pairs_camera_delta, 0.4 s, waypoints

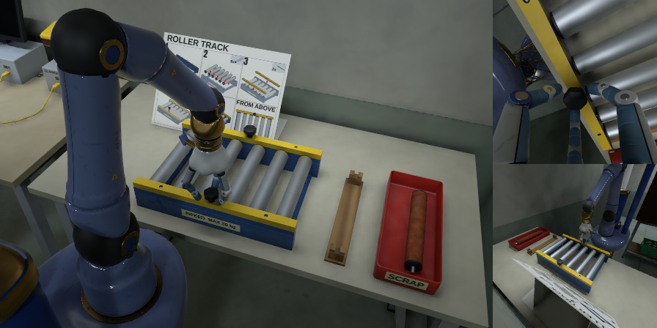R -86 70 1036, -2 76 64, 96 -15 21, 45, tips 0 -31 146, 27 15 147, -26 15 147. Base. Camera 841, 2 -76 -65

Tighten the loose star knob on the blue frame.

position x=+0 y=+0 z=+0 rotation rx=+1.2 ry=-40.6 rz=-33.9 grip=+1 thumb thumb_x=+0 thumb_y=-1 thumb_z=+0 index index_x=+0 index_y=+0 index_z=+0 middle middle_x=+0 middle_y=+0 middle_z=+0 | base forward=+0 left=+0 turn_left=+0.0
